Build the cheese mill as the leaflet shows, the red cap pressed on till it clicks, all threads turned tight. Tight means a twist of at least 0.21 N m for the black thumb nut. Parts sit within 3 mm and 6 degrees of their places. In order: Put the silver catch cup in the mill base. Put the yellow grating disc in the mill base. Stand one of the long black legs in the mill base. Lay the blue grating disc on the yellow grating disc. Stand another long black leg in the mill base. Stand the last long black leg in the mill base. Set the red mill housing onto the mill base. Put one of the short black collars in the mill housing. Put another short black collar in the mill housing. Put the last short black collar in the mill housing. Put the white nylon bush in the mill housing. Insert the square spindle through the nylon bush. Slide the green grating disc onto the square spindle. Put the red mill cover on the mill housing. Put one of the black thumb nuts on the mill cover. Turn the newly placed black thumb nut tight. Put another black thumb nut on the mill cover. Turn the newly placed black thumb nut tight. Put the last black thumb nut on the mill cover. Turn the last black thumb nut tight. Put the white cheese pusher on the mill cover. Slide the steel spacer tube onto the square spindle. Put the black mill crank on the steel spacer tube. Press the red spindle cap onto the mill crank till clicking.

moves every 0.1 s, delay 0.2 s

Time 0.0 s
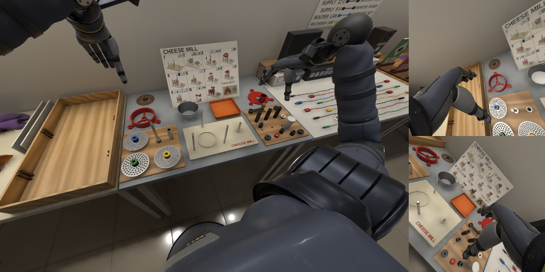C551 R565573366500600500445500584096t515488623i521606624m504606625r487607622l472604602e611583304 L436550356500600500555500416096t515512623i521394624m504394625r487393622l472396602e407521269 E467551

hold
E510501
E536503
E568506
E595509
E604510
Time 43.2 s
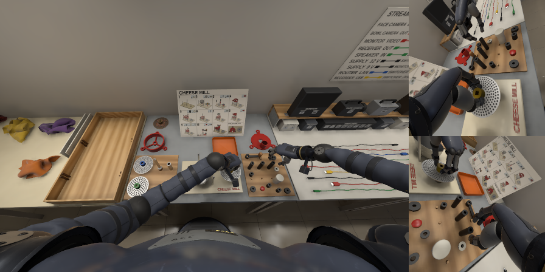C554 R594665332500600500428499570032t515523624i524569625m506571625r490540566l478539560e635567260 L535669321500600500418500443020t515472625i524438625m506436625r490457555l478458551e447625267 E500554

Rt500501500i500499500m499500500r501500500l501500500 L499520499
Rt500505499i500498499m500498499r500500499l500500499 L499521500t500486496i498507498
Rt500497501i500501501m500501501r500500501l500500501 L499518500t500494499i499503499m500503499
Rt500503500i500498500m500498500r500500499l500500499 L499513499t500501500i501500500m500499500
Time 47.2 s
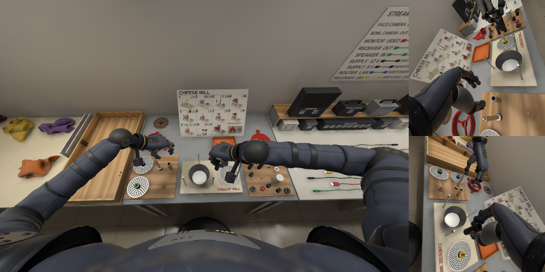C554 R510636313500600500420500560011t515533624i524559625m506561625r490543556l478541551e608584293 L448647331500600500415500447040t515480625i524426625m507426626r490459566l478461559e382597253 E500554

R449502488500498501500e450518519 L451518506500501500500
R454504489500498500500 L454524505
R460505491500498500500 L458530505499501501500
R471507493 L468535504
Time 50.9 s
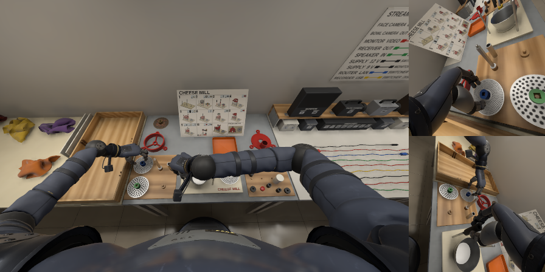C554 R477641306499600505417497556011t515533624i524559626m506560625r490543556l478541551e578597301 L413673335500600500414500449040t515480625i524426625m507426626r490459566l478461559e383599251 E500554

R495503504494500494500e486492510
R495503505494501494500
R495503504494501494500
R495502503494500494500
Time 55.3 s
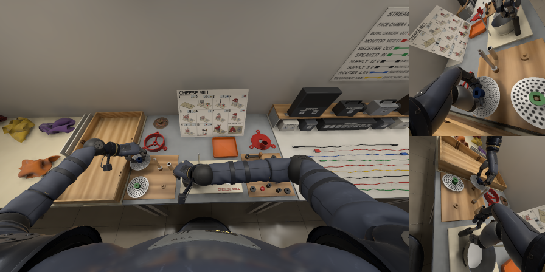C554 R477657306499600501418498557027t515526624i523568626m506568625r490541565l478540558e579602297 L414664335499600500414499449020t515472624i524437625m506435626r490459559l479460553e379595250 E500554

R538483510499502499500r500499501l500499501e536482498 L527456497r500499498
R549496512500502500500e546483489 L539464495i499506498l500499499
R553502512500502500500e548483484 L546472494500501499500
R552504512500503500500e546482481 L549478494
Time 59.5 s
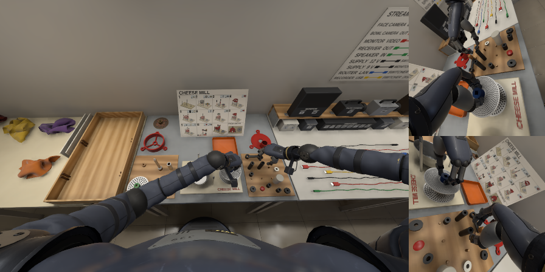C554 R580665332500600501428499570027t515526624i523568626m506568625r490540566l478539560e633562270 L535668321498600503414500449020t514472624i524438625m506435626r490457556l478458551e444622272 E500554

L500504500
hold
hold
hold
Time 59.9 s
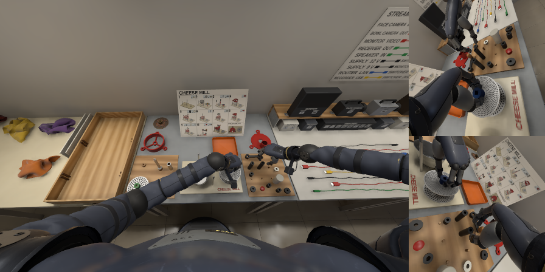C554 R580665332500600500429499570027t515526624i523568626m506568625r490540566l478539560e633562270 L535670321498600503414500449020t514472624i524438625m506435626r490457556l478458551e444623272 E500554

R499507500 L499507500
R499514500 L499514500t501489497i499505499m500506498
R499519500 L500515499t500496499i500502499m500502499
R500519501t500505500i500494500m500496500 L500511500t500501500i500499500m500499500
R500515500t500506500m500495500 L500506500t500502500i500498500m500498500
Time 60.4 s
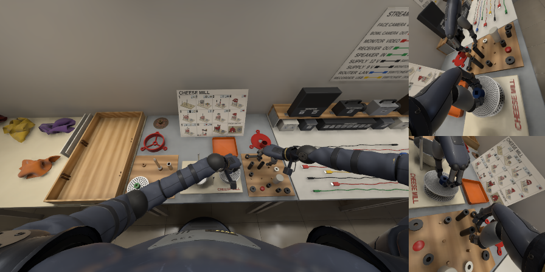C554 R579669332500600500429500570027t515526624i523568626m506568625r490540566l478539560e631565272 L535673321498600503414500449020t514472624i524437625m506435626r490457556l478458551e444623271 E500554

R500510499i500493500m500495500 Lt500503500i500497500m500497500
R500505500t500505500i500493500m500495500 Lt500504500i500496500m500496500
Rt500505500i500493500m500495500 Lt500505500i500493500m500495500r500501502l501502503
Rt501500500m500495500 Lt501503500r500502506l500501503
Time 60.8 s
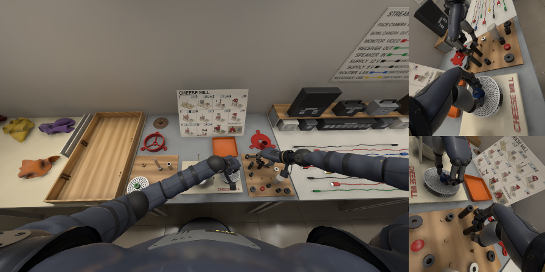C554 R579675332500600500428500570016t515531625i523562626m506563625r490540566l478539560e630569272 L535676321498600503414500449026t514475624i524435625m506432626r490457556l478458551e445623271 E500554

Rt501504499i500497499m500499499 Lr500501504l500501504
Rt501511497i499495498m500497498r500501498l500501498 Ll500501502
Rt501517495i499494497m500496497r500500497l501500497 Lm500500499r500500502l501502504
Rt501517494i498493497m500494497r500500497l501501497 L499498500
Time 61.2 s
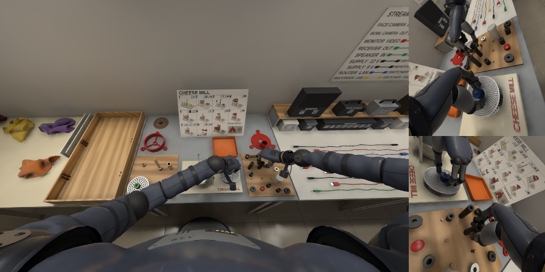C554 R579675332500600500428499570014t515530625i524558626m506560625r490540566l478539560e630569272 L535676321498600503414500449035t515478624i524429625m506428626r490459561l478459555e445623271 E500554

Rt502516495i498491497m500493497r500500497l501501497 L499488500499500499500r500500502l501501504
R500498500m499492497r500500497 L497477501497499498500r500500502l500500502
R500490500r500500497l500500498e502489502 L488467506497495498500r500500502
R499479500r500500497l500500498e505481500 L476463512499491499500r500500502
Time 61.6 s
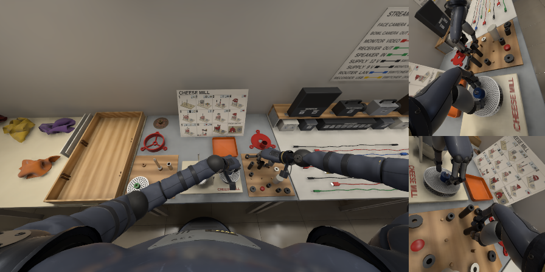C554 R579675332500600500429499570011t514533624i524558626m507561625r490540562l479540556e630569272 L535672321499600502414500449035t515478624i524428625m506428625r490459563l479461559e443623271 E500554

R497468500e508481492 L465467517500487500500
R493462499500499500500r500501497l500501498e509484487 L457475519500483501500r500501501
R484458500500498500500 L454481521500481501500
R474457501500497500500 L453486522500481500500r500501501
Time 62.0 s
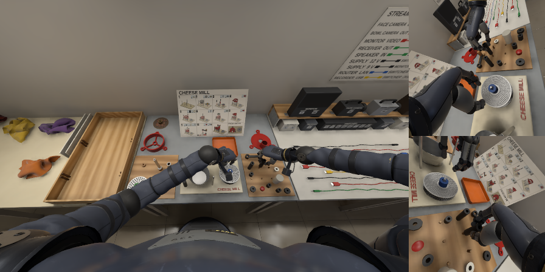C554 R579664332500600501428499570011t514533624i524558626m506560625r490540559l479540554e633561269 L523658326500600500423500436035t515478624i524428625m506428625r490459565l478461559e435622271 E500554

R464462503500496500500r500501498l500501498 L452490523500481500500
R456469503499495500500 L452493523499481500500
R451475504499494500500 L452495523499481500500
R450480504500494500500r499502499 L452497522500481501500
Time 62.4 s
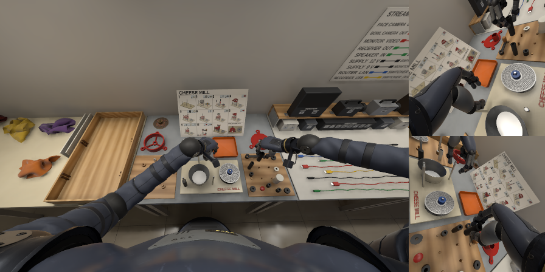C554 R566647333500600501425499566011t514533624i524558626m506560625r490541557l478541552e633558271 L503652336500600500445501417035t515478624i524428625m506428625r490460566l478461559e425622268 E500554

R448485503500494500500e482504532 L453498522500481501500
R447488503500494501500e478504535 L453499522500482500500
R447490504500494501500e474505536 L453501522500482500500
R446493504500494500500 L453503522500481501500
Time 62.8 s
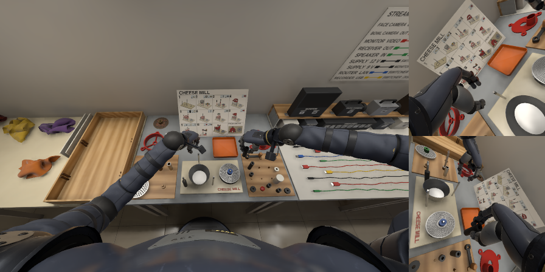C554 R544639334500600501419500559011t514533624i524558626m506560625r490543556l478542551e625560284 L482651345500600500471500404035t515478624i524428625m506428625r490460566l478461559e419621266 E500554

R446495504500494500500 L452505523500481501500
R446498503500493500500 L452506522501481500500
R447500503500493500500 L453507522501481501500
R448501503500494500500e459507529 L453510522500481501500e495496506
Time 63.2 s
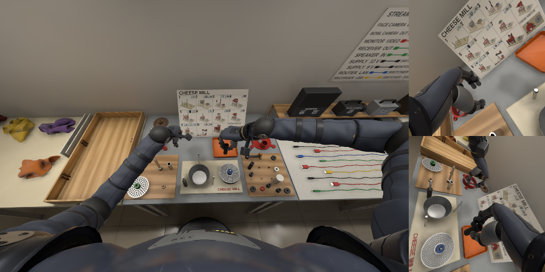C554 R521636336500600500414500551011t514533624i524558626m506560625r490543556l478542551e611564299 L461652355500600499499499400035t515478624i524428625m506428625r490460566l478461559e416619265 E500554

R452503503501495501500e461506524 L453513522500481500500
R460506503501495501500 L453516522500481500500
R474509501 L455520521500482501500
R486509500500499500500 L459525519501483501500
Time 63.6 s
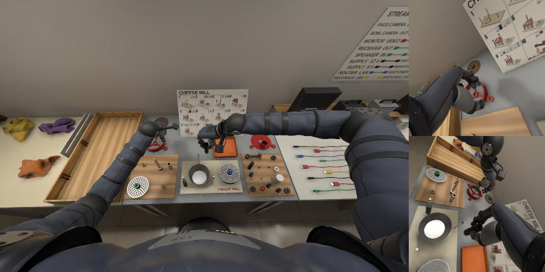C554 R499637337500600500410499543011t514533624i524558626m506560625r490543556l478542551e594567310 L440657365501600499527499404035t515478624i524428625m506428625r490460566l478461559e415618268 E500554

R495505500 L467529516501486501500
L476532512500490500500
L486527507500494500500
L494520503
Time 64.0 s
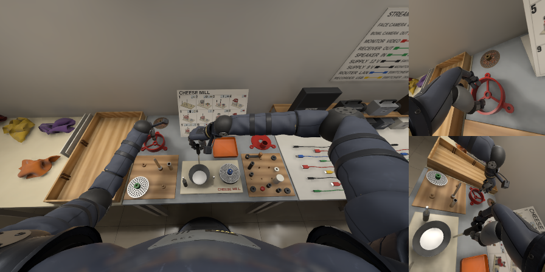C554 R493640337500600500409500541011t514533624i524558626m506560625r490543556l478542551e590569311 L423669372500600499549499413035t515478624i524428625m506428625r490460566l478461559e418617273 E500554

L499510500
L501503500501500501500
hold
hold
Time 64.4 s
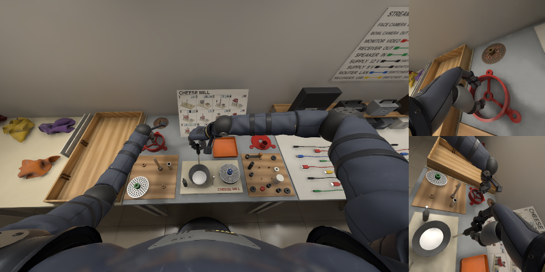C554 R493640337500600500409500541011t514533624i524558626m506560625r490543556l478542551e591569311 L420676374500600499552499415035t515478624i524428625m506428625r490460566l478461559e419617273 E500554

hold
hold
Lt500502500i500497500
Lt500515502i500481500m500490501r500500505l501500501
Lt500536497i499462493m500473498r499492526l501501515
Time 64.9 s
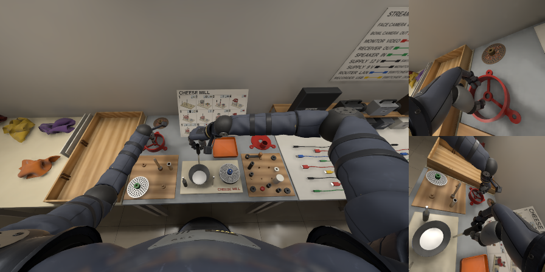C554 R493640337500600500409500541011t514533624i524558626m506560625r490543556l478542551e591569311 L421676374500600500552500415035t515478624i524428625m506428625r490460566l478461559e419617273 E500554

Lt500549487i498454486m499456491r496455547l497479541
Lt499542482i497461483m498454484r495422537l490439540
Li498477487r497420512l490415507
Lt500510490r501455494l493435485
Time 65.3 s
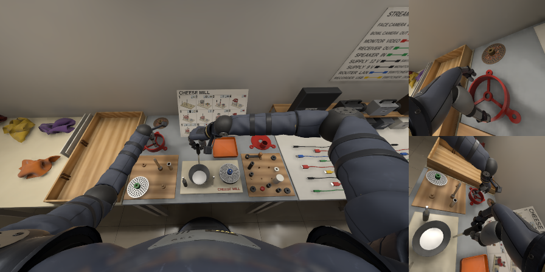C554 R493640337500600500409500541011t514533624i524558626m506560625r490543556l478542551e590569311 L421676374500600500552500415096t515526616i522380614m506386618r484422614l476442601e419617273 E500554

Lm499494496r503484493l499472483
Lt501502498r502492495l501493494
R500501499501499501500 Lt500499501i500501501m500501501r502496499
R501502498502499502500 Lt500496503i500503502m500503502
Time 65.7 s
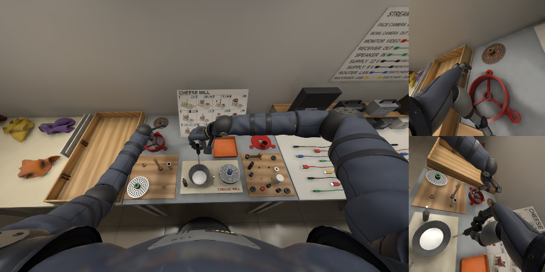C554 R493640337500600500409500541011t514533624i524558626m506560625r490543556l478542551e590569311 L421676374500600500552500415096t515536606i521370607m504370609r487374607l469378587e419617273 E500554

R502504498502500502500 Lt500499501i500501501m500501501
R502506498502500502500 Lt500496503i500503502m500501500
R501508499 Lt500501500i499500500m500501500
R500508500 Lt500497503i500503502m500502502
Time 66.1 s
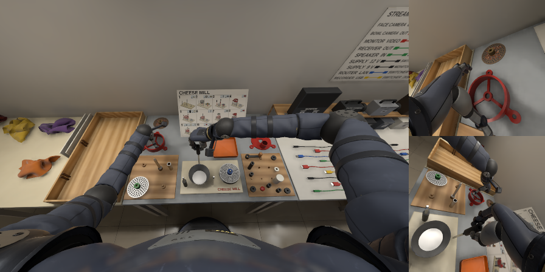C554 R494642337497600503409496541011t514533624i524558626m506560625r490543556l478542551e592571309 L421676374500600500552500415096t515534608i521372609m504372610r488372607l470378587e419617274 E500554

R500506500 Lt501500500i500500501m500500501
R500503500 Lt500501499
Li500499500
Lt500501499
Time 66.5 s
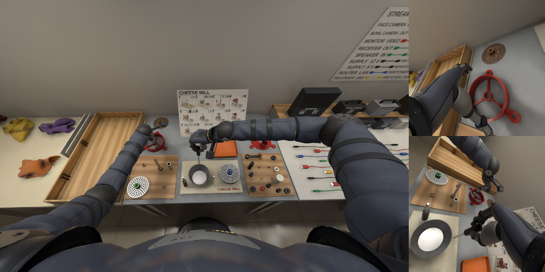C554 R494645337496600504409495541011t514533624i524558626m506560625r490543556l478542551e592573309 L421676374500600500552500415096t515533609i521373610m504373611r488372607l470378587e419617273 E500554

hold
R500505500
R500515500
R500525500
R500532500
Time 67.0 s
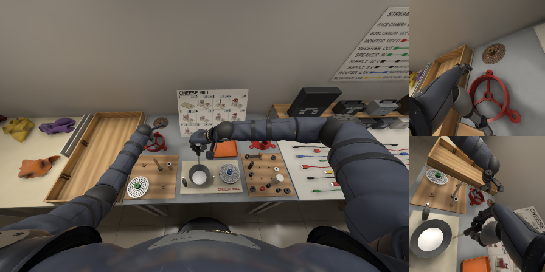C554 R494646337497600504409495540011t514533624i524558626m506560625r490543556l478542551e591574309 L421676374500600500552500415096t515534608i521373610m504373611r488372607l470378587e419617274 E500554

R500534500
R500534500e491517496
R500532500e491515496
R499527499e492514496
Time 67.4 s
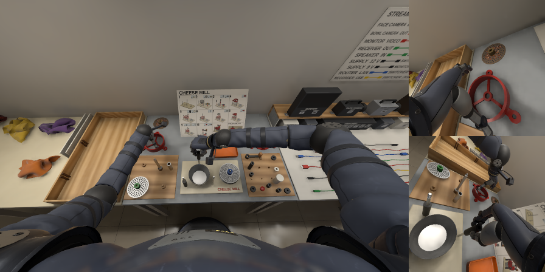C554 R494660337497600503409495541011t514533624i524558626m506560625r490543556l478542551e588582307 L421676374500600500552500415096t515534608i521373610m504373611r488372607l470378587e419617273 E500554

R500521499t502508498i499495499m500496499e494512496
R500515500t501500500i500501500m500499500e496508497
R500509500t500498500i500502500m500501500e497505498
Rt500498500i500503500m500503500e499502499
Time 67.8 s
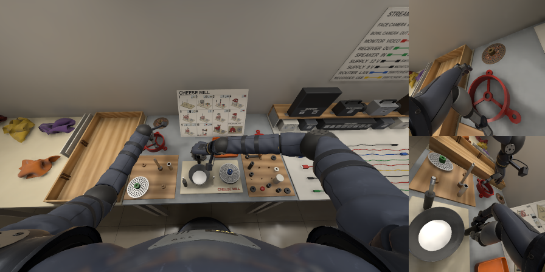C554 R494671337497600504409495540012t514533624i524558626m506561626r490543556l478542551e585587305 L421676374500600500552500415096t515534608i521373610m504373611r488372607l470378587e419617273 E500554

Rt500497500i500503500m500504500
Rt500494500i500509500m500507500r500499502l500499501
R500500500t500496500i500507500m500504500r501496504l501497503
Rt501498500i500505500r500499505l500499504
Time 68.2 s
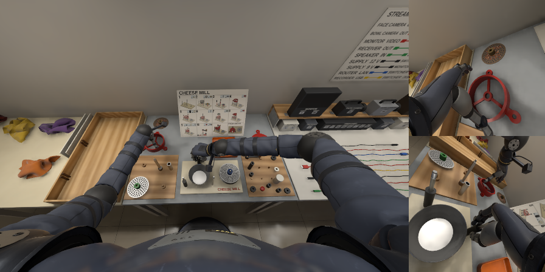C554 R493673337496600504409495540018t514529625i524561626m506564626r490543556l478542551e584588305 L421676374500600500552500415096t515534608i521373610m504373611r488372607l470378587e419617274 E500554

Ri500501500r500499503l500499503
R500494500t501499500i500501499r500500506l500501504
R500483500499500499500l501499504
R500469500498500498500m501501500r500500505l501499504
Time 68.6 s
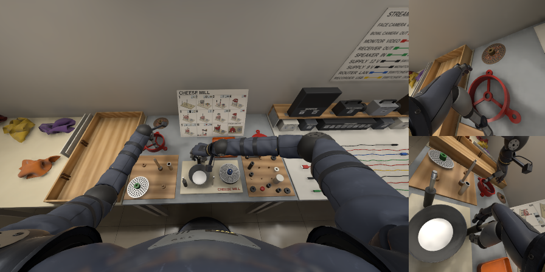C554 R493673337497600504409495540026t515526625i524568626m506568626r490541560l478540555e585587305 L421676374500600500552500415096t515534608i521373610m504373611r488372607l470378587e419617273 E500554

R500456500498500498500r500500502
R504451500498499498500e512467510
R513453499499497498500e517461508
R526465497499494499500e526464500
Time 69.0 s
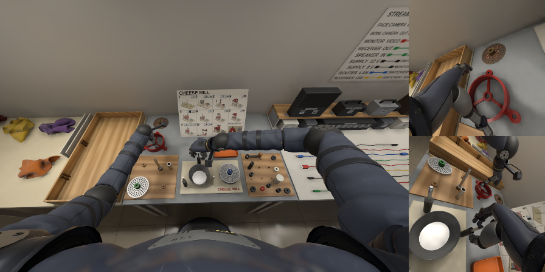C554 R494658337499600502409498541028t515525625i524568625m507568626r490540566l479539559e589577309 L421676374500600500552500415096t515534608i521373610m504373611r488372607l470378587e419617273 E500554

R542482496499490500500 L500499499
R552496496499487500500
R555504496500487500500
R555508496500487500500
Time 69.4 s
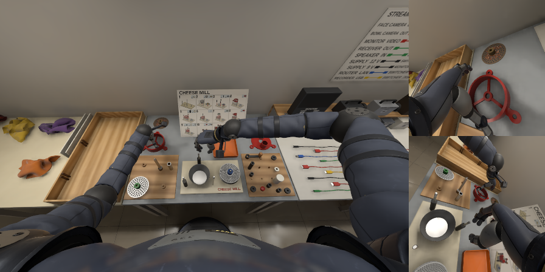C554 R508645336500600501405500530028t515525625i524568625m507569626r490540566l479539559e602563306 L421676374500600500552500415096t515534608i521373610m504373611r488372607l470378587e419617273 E500554

R554511496499487500500
R553513497499487500500
R552515496500486500500
R552517496500486500500e517508478
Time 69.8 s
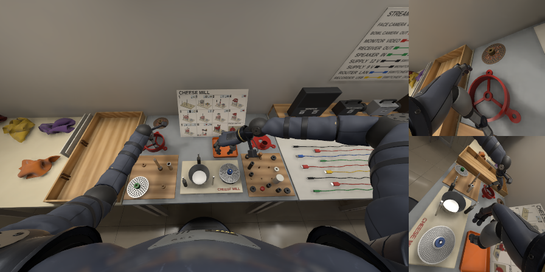C554 R531649334500600500401500511028t515525625i524568625m507569626r490540566l479539559e616565295 L421676374500600500552500415096t515534608i521373610m504373611r488372607l470378587e419617273 E500554

R551519496500487500500
R547520497500488499500
R542521497500490499500
R532520498500492500500
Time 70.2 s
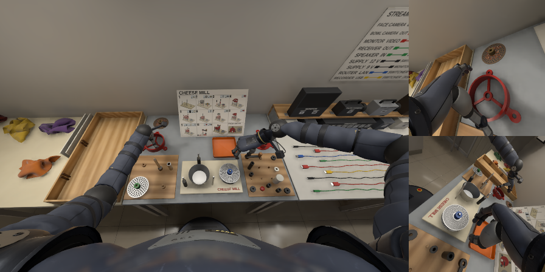C554 R553656333499600500400499491028t515525625i524568625m507569626r490540566l479539559e622569286 L420676374500600500552500415096t515534608i521373610m504373611r488372607l470378587e419617273 E500554

R520517499500495500500
R509511500
R503505500500499499500
hold
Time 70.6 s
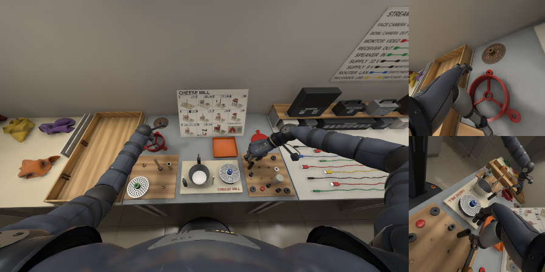C554 R565664332499600500402499481028t515525625i524568625m507569626r490540566l479539559e622573284 L420676374500600500552500415096t515534608i521373610m504373611r488372607l470378587e419617273 E500554

hold
L500500500
hold
hold
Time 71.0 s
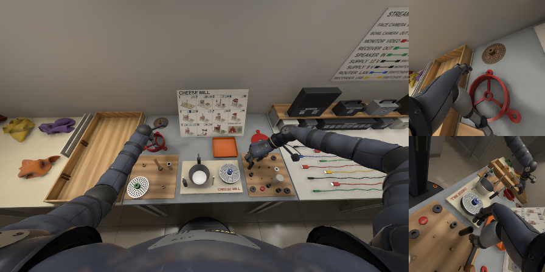C554 R566665332500600500402500481028t515525625i524568625m507569626r490540566l479539559e622573284 L420676374500600500552500415096t515534608i521373610m504373611r488372607l470378587e419617273 E500554

Re501509494
R499500500e501516489
Re500518488
Re499517488
Re498518488
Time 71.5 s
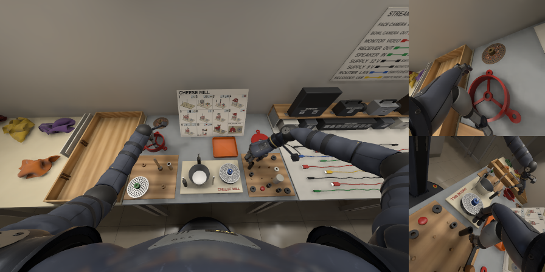C554 R566665332500600500402500481028t515525625i524568625m507569626r490540566l479539559e622578281 L421676374500600500552500415096t515534608i521373610m504373611r488372607l470378587e419617273 E500554

Re497518488
Re496519489
Re495519489
Re494519489
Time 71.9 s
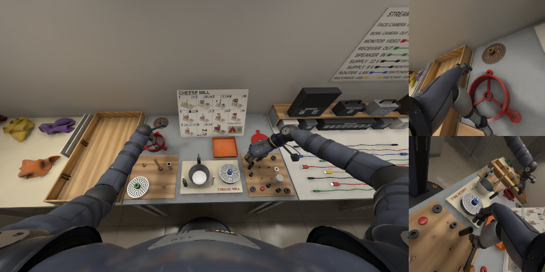C554 R566665332500600500402500481028t515525625i524568625m507569626r490540566l479539559e621586276 L421676374500600500552500415096t515534608i521373610m504373611r488372607l470378587e419617273 E500554

Re492520489
Re491520489
Re489521489
Re487522489
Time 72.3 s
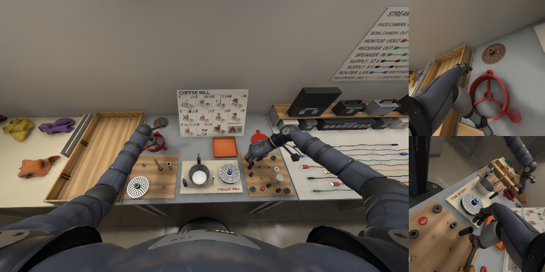C554 R566665332500600500402500481028t515525625i524568625m507569626r490540566l479539559e617595271 L421676374500600500552500415096t515534608i521373610m504373611r488372607l470378587e419617273 E500554

R500500500e485522490
Re483521491
Re481521492
Re482518493
